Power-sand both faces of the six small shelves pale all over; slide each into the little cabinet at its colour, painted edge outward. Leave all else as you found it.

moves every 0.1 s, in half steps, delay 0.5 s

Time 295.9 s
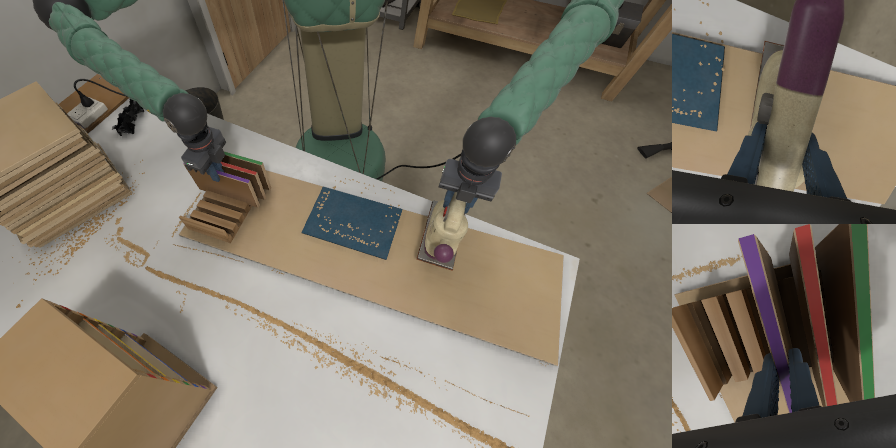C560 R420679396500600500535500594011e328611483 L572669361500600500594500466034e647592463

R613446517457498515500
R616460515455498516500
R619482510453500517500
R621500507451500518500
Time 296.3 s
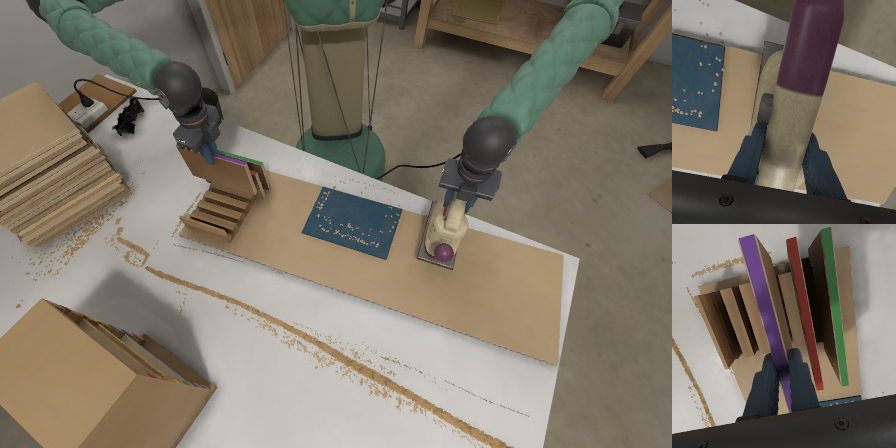C560 R426660397497600492535508593011e329605480 L572669361500600500594500466034e647592463

R624512504451500518500e620528396
R624518502451500518500e627526399
R620526503455500516500e637536408
R618536504457498515500e641540417
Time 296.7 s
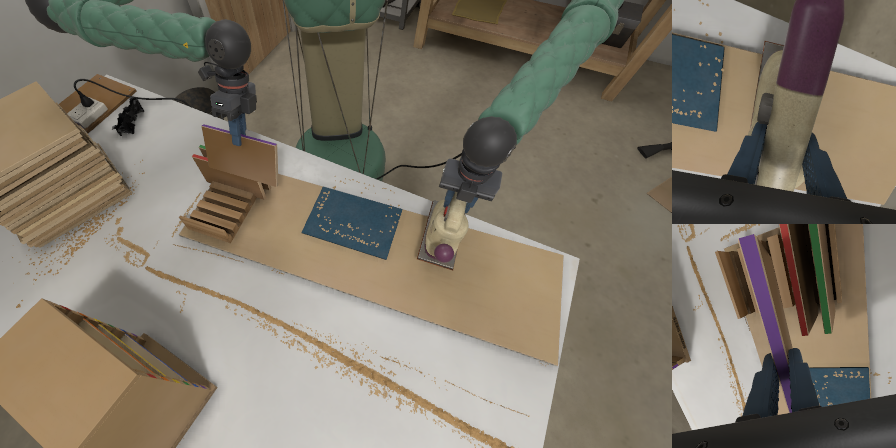C560 R449651399486591461531541586011e341605465 L572669361500600500594500466034e647592463

R606550500464498512500e633544435
R596566498470500512500e623550448
R585582496478500509500e614556462
R578590496481500506500e606562474
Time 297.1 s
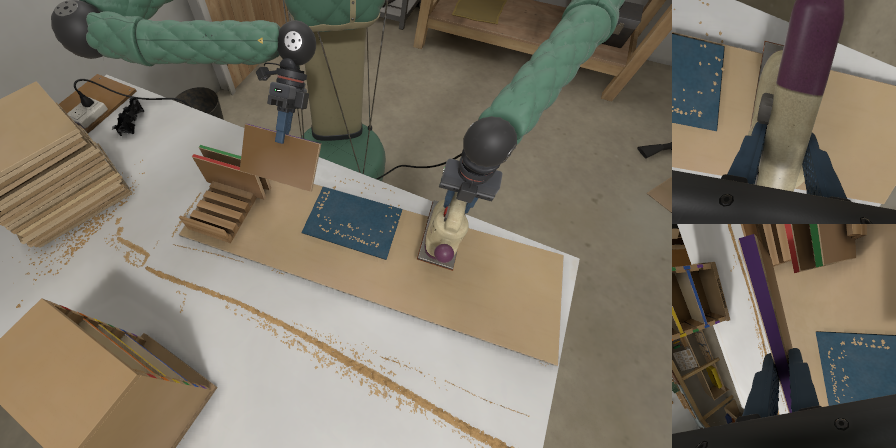C560 R475654399475569432524573564011e367610444 L572669361500600500594500466034e647592463

R576596495481500506500e605566481
R574594496483498507500e603564488
R563586496487498505500e591558496
R549574498489500505500e574550500
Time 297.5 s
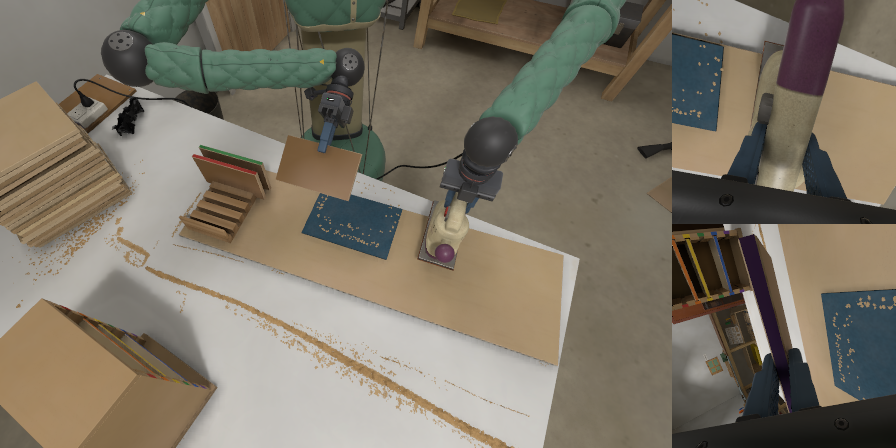C560 R497667398469547417516588544011e394620432 L572669361500600500594500466034e647592463

R525558498e545538504
R509540501496500502507
R496524502
R496510502500500500528
